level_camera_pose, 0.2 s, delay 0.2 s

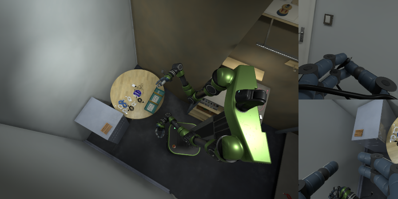R 91 1188 595, -74 55 -39, 9 65 75, 30, tips 0 -24 145, 12 23 146, -12 23 146. L 114 1448 171, -14 -14 -98, -98 -13 16, 0, tips 0 3 144, 12 -10 148, -12 -1 146. Base. Camera 1984, 1 93 36, 100 -1 0
R523797399426555461509565575030t500500500i500500500m500500500 L528862293486486402402487516000t500500500i500500500m500500500 B500500500

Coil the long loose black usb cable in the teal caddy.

L534873294543510410422554469000t500487493i500515493m500509495
